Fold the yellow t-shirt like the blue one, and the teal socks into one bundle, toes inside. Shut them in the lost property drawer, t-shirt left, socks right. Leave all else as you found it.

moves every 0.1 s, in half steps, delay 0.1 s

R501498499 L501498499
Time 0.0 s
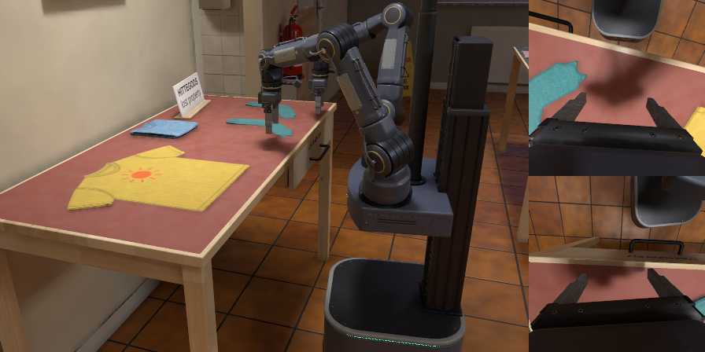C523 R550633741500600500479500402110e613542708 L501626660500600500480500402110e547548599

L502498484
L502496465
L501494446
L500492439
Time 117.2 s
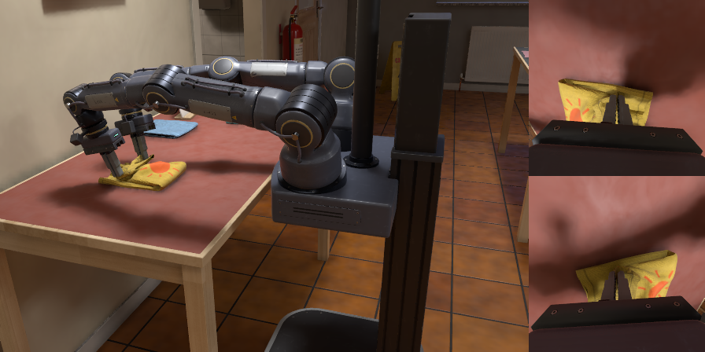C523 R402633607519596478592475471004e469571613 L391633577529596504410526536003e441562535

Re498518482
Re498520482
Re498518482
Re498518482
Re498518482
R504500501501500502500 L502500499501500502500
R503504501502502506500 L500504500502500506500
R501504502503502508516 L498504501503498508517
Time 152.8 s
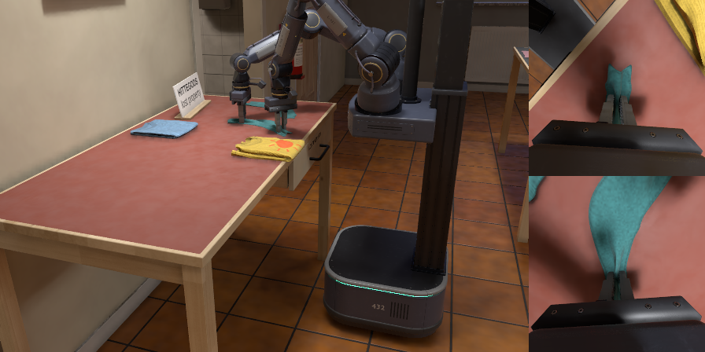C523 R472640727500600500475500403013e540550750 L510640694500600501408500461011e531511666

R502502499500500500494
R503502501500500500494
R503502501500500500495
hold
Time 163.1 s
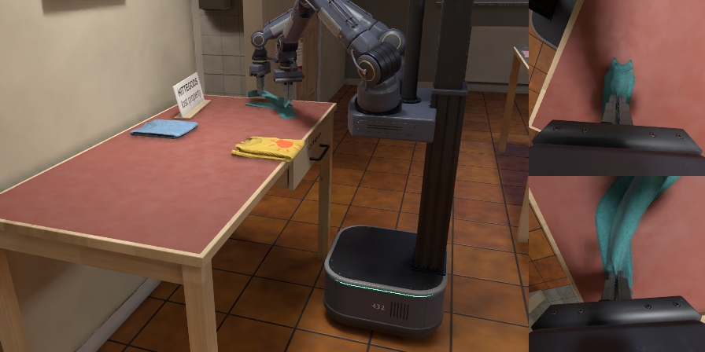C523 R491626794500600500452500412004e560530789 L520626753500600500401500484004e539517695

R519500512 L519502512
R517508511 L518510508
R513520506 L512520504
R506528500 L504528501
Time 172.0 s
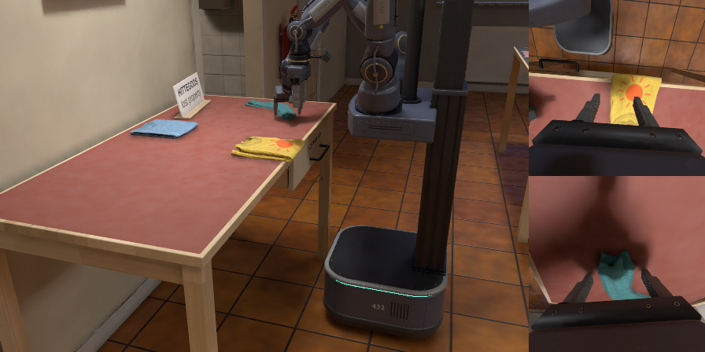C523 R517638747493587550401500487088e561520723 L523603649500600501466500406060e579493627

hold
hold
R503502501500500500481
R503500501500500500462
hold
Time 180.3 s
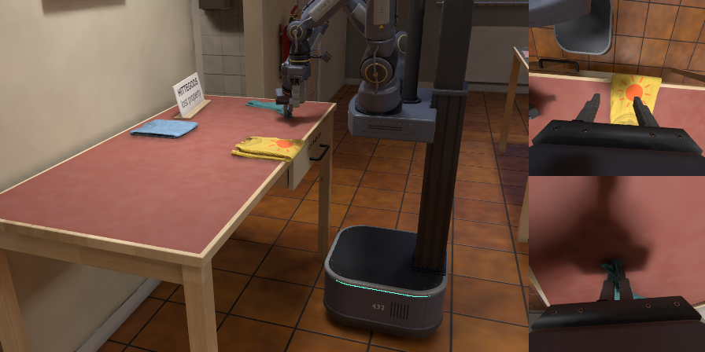C523 R517639746493587550401500487007e560521723 L523603649500600501466500406060e579493627

R500488506477496495500e498472573
R501484510473494495500e501468591
R501482510471494496500
R499480509471494496500
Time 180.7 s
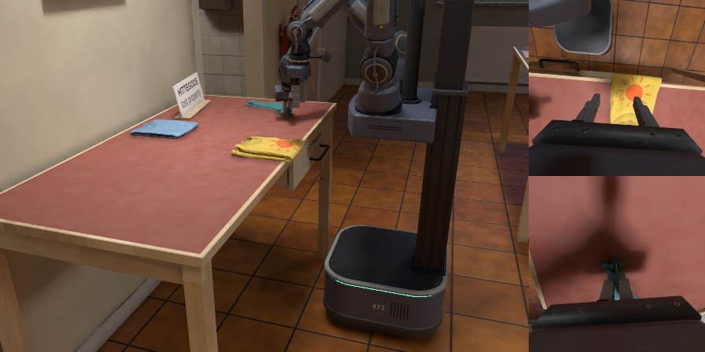C523 R517637748494593536401500484007e561515739 L523603649500600501466500406060e579493627

R497482510473494495500
R498482511473496495500
R498482513471496496500
R499484515473494495500
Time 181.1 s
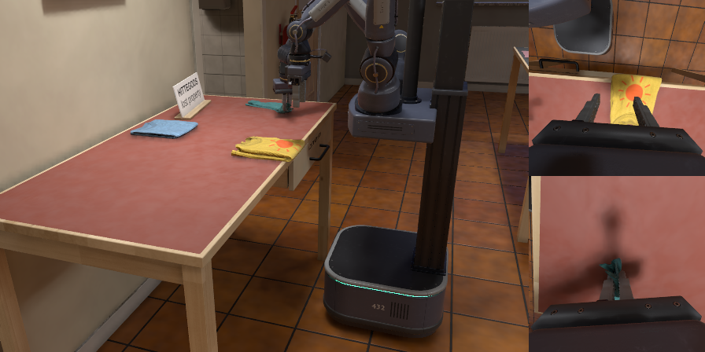C523 R516633750497599516402500480007e563512758 L523603649500600501466500406060e579493627

R499484515472494493500
R499486515472494493500
R497486516472496493500
R497488516472496493500
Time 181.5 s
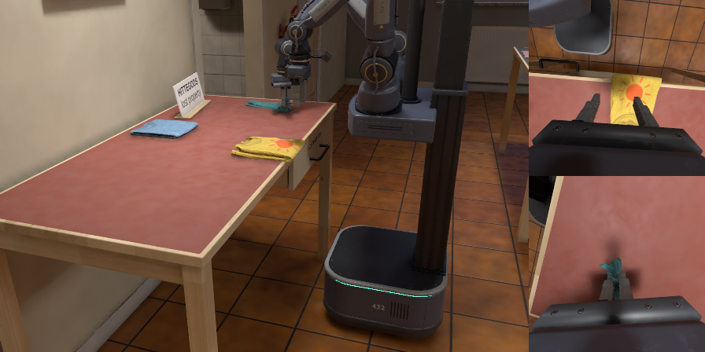C523 R516630753501600496403500476007e566514774 L523603649500600501466500406060e579493627

R497490516472494493500
R497492516472494493500
R499494515472494493500
R500494517472496493500
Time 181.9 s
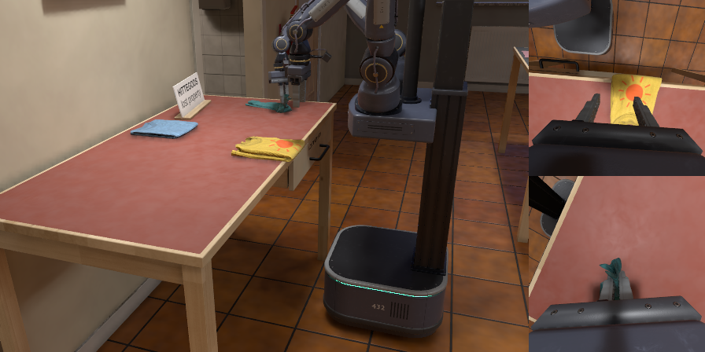C523 R515628757508596473404500472007e567520787 L523603649500600501466500406060e579493627

R498496518474496492500
R497498516473494490500
R496502514473494490500
R497502516471494491500
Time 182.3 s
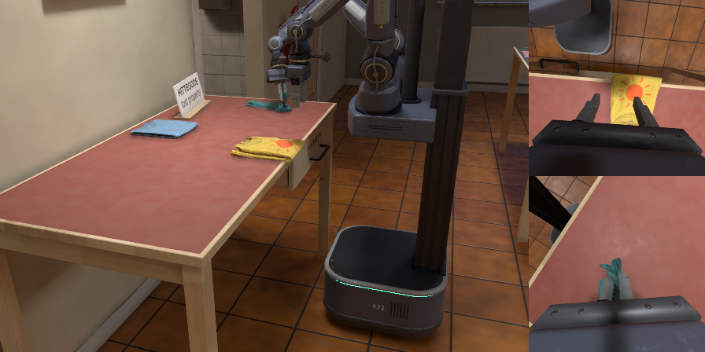C523 R514628760515588455405500468007e567529796 L523603649500600500466500406060e579493627

R499504515474494492500
R499504515473496490500
R498506513473496490500
R498508513473494490500
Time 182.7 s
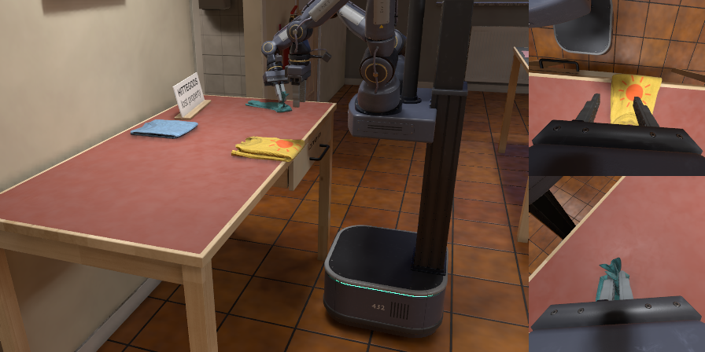C523 R513629764522576440406500465007e565540802 L524603649500600500466500406060e579493627

R500508511475494490500
R500508511475494490500
R500508511473496490500
R499510509473496489500
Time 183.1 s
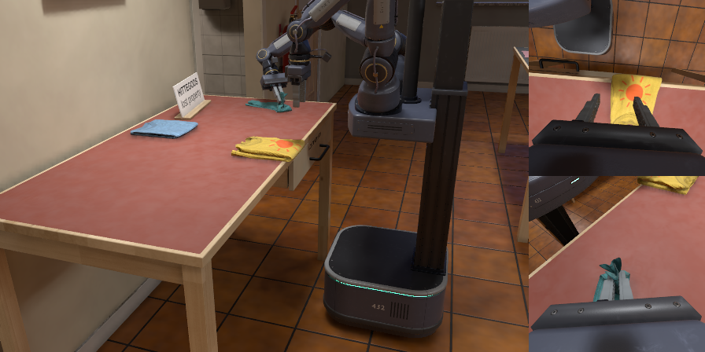C523 R512630766529564429408500461007e561553805 L524603649500600500466500406060e579493627

R500510506474494488500
R500508506474494488500
R499506504477496489500
R501504502485496495500
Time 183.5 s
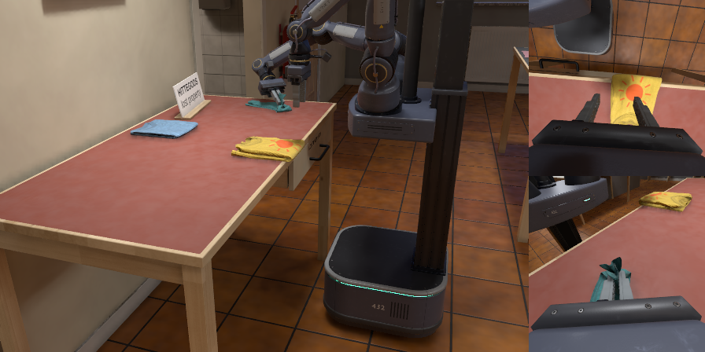C523 R512633768537545419409500458007e557568804 L523603649500600500466500406060e579493627

R502500499495498498500
L502498499
hold
hold
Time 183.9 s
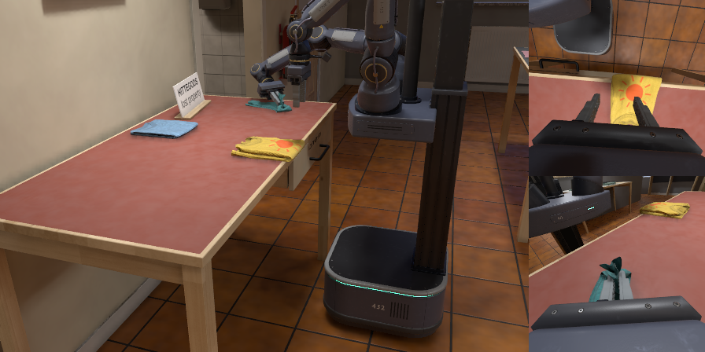C523 R512633768539542418409500457007e557570803 L523603649500600500466500406060e579493627

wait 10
R501502502498500501500
R501506504496500499513
R499506504495500498500
R499504504497500497533
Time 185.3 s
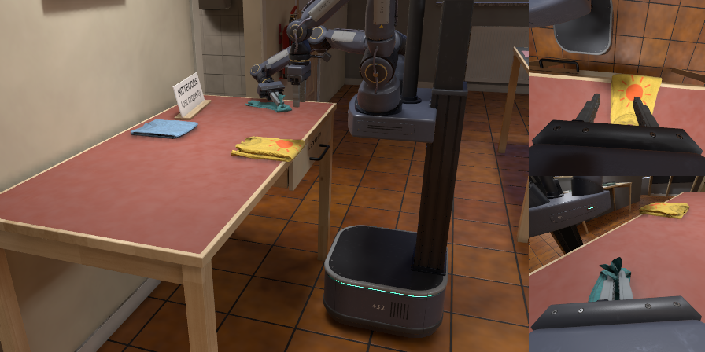C523 R512634768539540417409500458007e556573802 L523603649500600500466500406060e579493627

R499502504
R500500506500500500537
R498498507
R498496507500500500518
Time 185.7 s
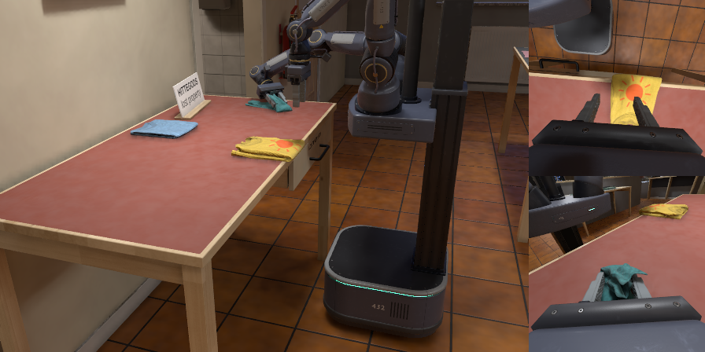C523 R511634770539539417409500458059e556575802 L523603649500600500466500406060e579493627

R499494504501498502500
R499490504505500502500
R499474503513500506500
R501458502521500512500
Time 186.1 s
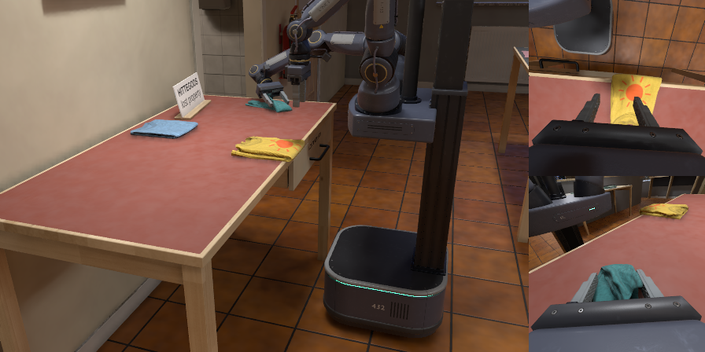C523 R510633771539542418409500458070e556571802 L523603649500600500466500406060e579493627

R505446496528500513500
R506444494528500513500e527400510
R504464494518500508500
hold
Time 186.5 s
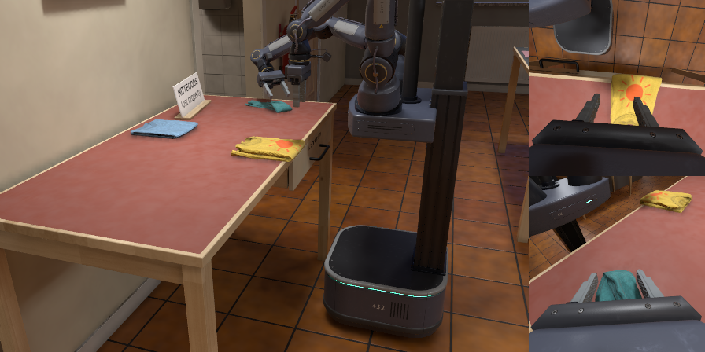C523 R511622770534559427410500457070e561552804 L524603649500600500466500406060e579492627

R502498499
hold
hold
hold
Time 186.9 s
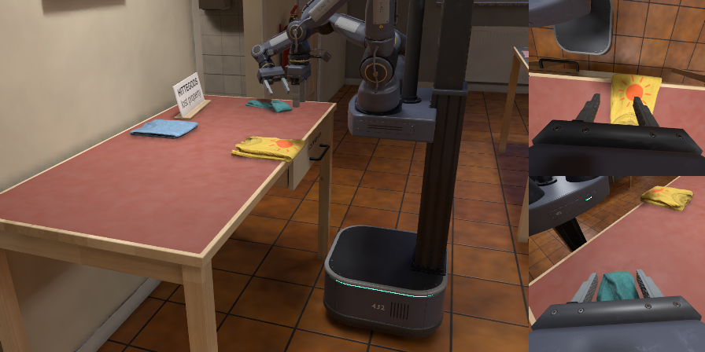C523 R511622770534560428410500457070e561552804 L523603649500600500466500406060e579492627

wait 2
R503498501503500501505
R501498504508498504500
R499496504513496508512
R500496506519496510500
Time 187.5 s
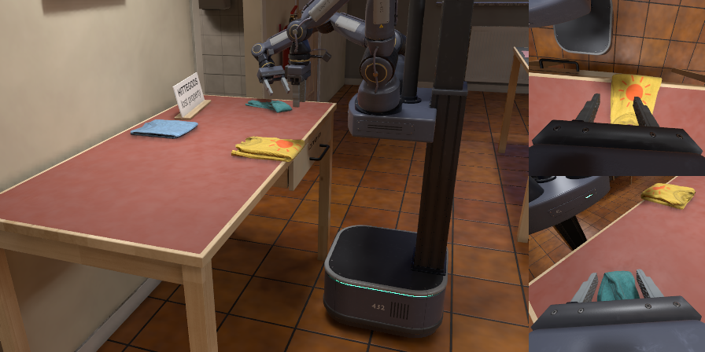C523 R511621771533566432410500456082e561549804 L523603649500600500466500406060e579492627

R501494508522496513508
R500496511524494515500
R500498511526494514508
R500500511526494514500
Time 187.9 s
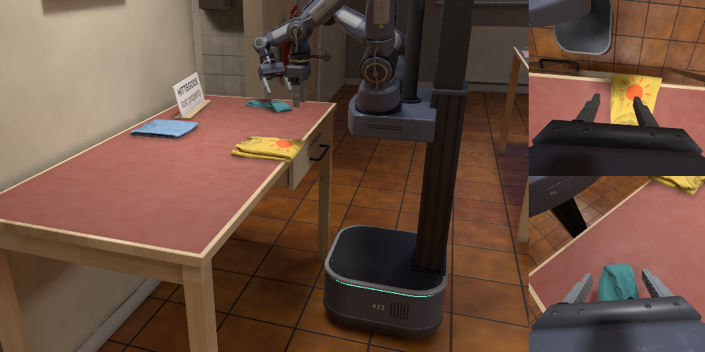C523 R510621773529578445412499453098e563540801 L523603649500600500466500406060e579492627

R499500509529492515509
R499500509529492517500
R499500509529494517503
R499502509529494517500
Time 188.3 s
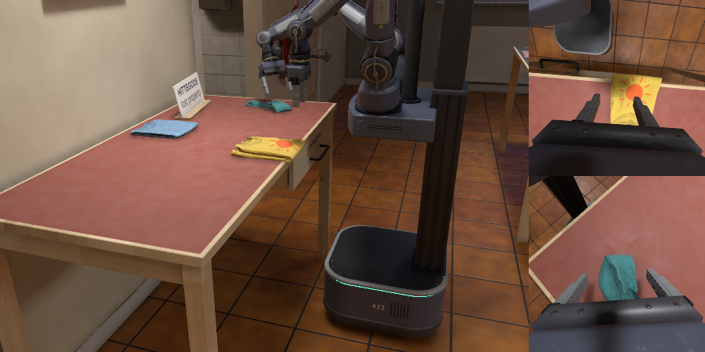C523 R510622775520592466415499448110e566530797 L523603649500600500466500406060e579492627

R498506507529494517500
R496512508528494518500
R496516508528496518500
R498520505525496517500
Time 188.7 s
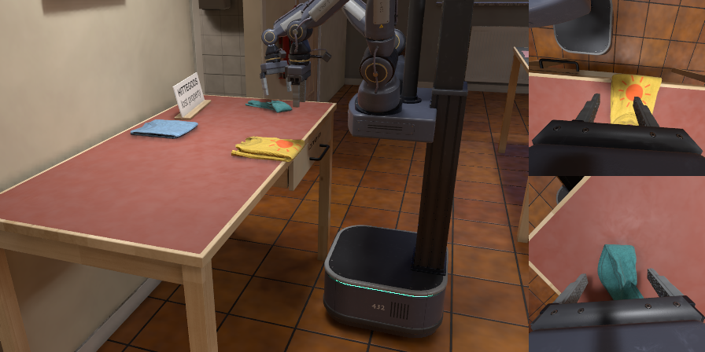C523 R509624776510598484417500445110e568523792 L523603649500600500466500406060e579492627

R499522503522496515500
R499522504520496514500
R499516504515496512500
R500510500508498506500
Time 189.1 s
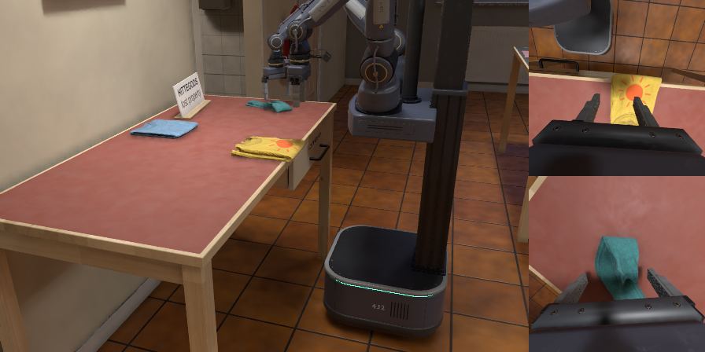C523 R508629777500600499418500442110e567520787 L523603649500600500466500406060e579492627

hold
hold
hold
R503506503
R504516505
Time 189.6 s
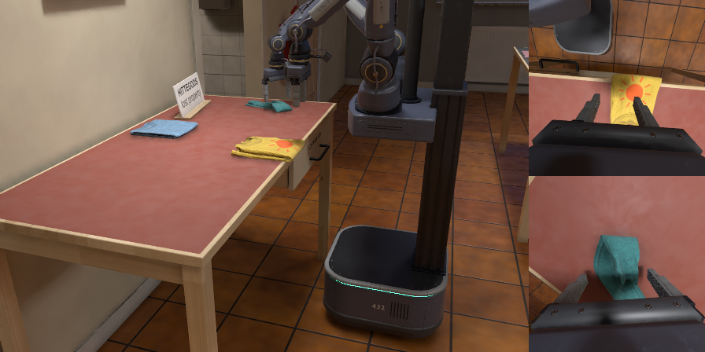C523 R508629777500600500418500442110e567520787 L523603649500600500466500406060e579492627

R504524505
R503528503501500502500
R505528502
R504528501e489520506
